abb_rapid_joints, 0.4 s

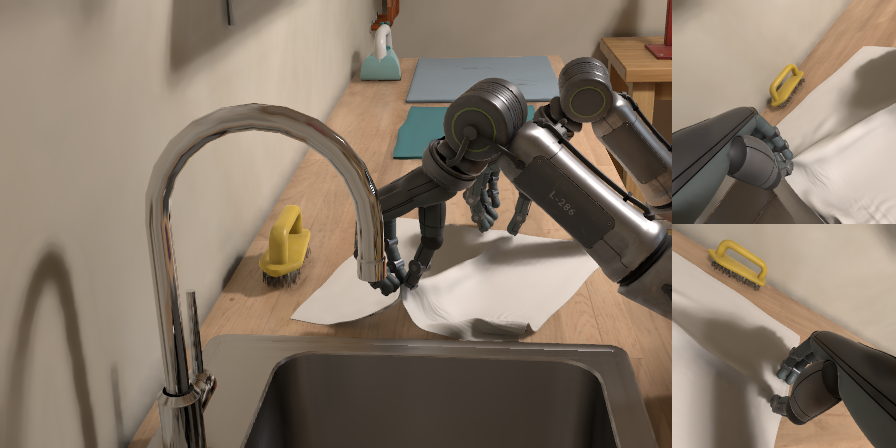R joints 20 14 120 -3 -105 25, 608 -324 25, 2 -1 -100, 93 -36 2, 26, tips 18 34 148, 25 78 149, 5 78 149, -15 78 145, -33 81 130. L joints 45 -11 87 2 -93 -8, 730 -5 71, 0 0 -100, -89 46 0, 0, tips 19 -52 146, 25 -67 148, 5 -69 148, -15 -65 145, -33 -67 130. Torso joints 789. Camera 653 1013 527, 15 -92 -35, -99 -14 -4
T_ROB_R: MoveAbsJ [20.2,13.7,120.5,-2.6,-105.3,25.4], vmax, fine, tool0;
T_ROB_R: g_MoveTo 26.3;
T_ROB_R: Set_thumb [18.1,33.7,147.9];
T_ROB_R: Set_index [25.3,77.7,149.1];
T_ROB_R: Set_middle [5.1,78.0,148.9];
T_ROB_R: Set_ring [-14.8,78.0,145.0];
T_ROB_R: Set_little [-32.7,80.8,130.4];
T_ROB_L: MoveAbsJ [44.6,-11.2,87.4,1.7,-92.9,-8.3], vmax, fine, tool0;
T_ROB_L: g_MoveTo 0.0;
T_ROB_L: Set_thumb [19.1,-51.6,145.6];
T_ROB_L: Set_index [24.9,-67.3,148.2];
T_ROB_L: Set_middle [5.2,-68.7,148.1];
T_ROB_L: Set_ring [-14.7,-65.2,144.8];
T_ROB_L: Set_little [-33.0,-67.3,130.0];
Set_torso [788.6];

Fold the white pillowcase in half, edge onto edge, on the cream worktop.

T_ROB_R: MoveAbsJ [19.9,12.5,118.6,-3.7,-103.2,24.9], vmax, fine, tool0;
T_ROB_R: g_MoveTo 25.9;
T_ROB_R: Set_thumb [18.1,34.0,147.8];
T_ROB_R: Set_middle [5.1,78.1,149.0];
T_ROB_R: Set_ring [-14.8,78.2,145.0];
T_ROB_R: Set_little [-32.7,80.9,130.4];
T_ROB_L: MoveAbsJ [44.6,-11.2,87.3,1.7,-92.9,-8.3], vmax, fine, tool0;
T_ROB_L: Set_thumb [19.1,-54.7,144.6];
T_ROB_L: Set_index [24.7,-63.8,147.0];
T_ROB_L: Set_middle [5.2,-67.9,147.8];
T_ROB_L: Set_ring [-14.7,-65.1,144.8];
T_ROB_L: Set_little [-32.9,-67.5,130.0];
